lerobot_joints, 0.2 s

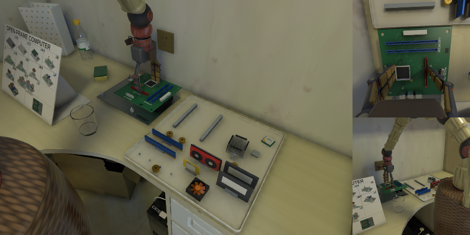R joints 6 43 28 70 0 39 104, 697 -71 861, -1 0 -100, -94 33 1, 95. Torso joints 313. Base. Camera -2 -407 1379, 70 21 -68, 29 -96 0
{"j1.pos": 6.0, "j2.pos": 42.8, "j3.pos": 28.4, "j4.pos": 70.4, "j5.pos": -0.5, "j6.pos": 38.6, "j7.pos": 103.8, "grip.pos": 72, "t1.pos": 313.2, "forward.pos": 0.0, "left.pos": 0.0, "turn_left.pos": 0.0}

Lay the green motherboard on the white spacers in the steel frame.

{"j1.pos": 1.5, "j2.pos": 44.1, "j3.pos": 27.5, "j4.pos": 68.6, "j5.pos": 0.1, "j6.pos": 40.0, "j7.pos": 107.7, "grip.pos": 66, "t1.pos": 313.2, "forward.pos": -0.2, "left.pos": 0.0, "turn_left.pos": 0.0}
